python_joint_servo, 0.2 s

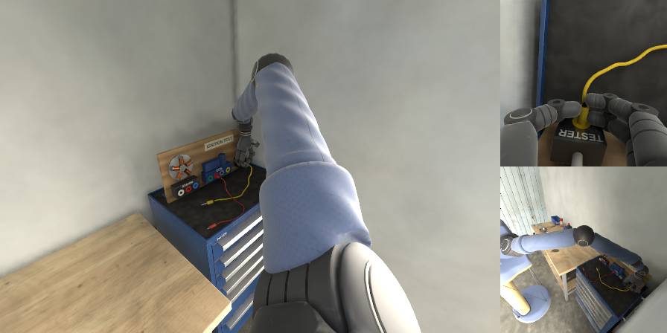R joints -45 126 -21 58 -28 53 20, 600 -1064 48, 0 -1 -100, 15 99 -1, 6, tips 0 -15 157, 15 11 160, -15 15 160. Torso joints 718. Base. Head -64 27. Camera 95 -93 603, 39 -80 -46, -90 -44 0
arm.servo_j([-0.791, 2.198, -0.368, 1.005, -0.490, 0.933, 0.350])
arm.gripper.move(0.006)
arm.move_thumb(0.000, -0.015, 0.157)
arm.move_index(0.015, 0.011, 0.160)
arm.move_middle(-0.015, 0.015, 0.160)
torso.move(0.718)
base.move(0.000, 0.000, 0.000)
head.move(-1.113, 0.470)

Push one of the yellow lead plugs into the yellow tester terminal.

arm.servo_j([-0.792, 2.198, -0.367, 1.007, -0.489, 0.931, 0.350])
arm.gripper.move(0.024)
arm.move_thumb(0.000, -0.026, 0.160)
arm.move_index(0.015, 0.024, 0.160)
arm.move_middle(-0.015, 0.024, 0.160)
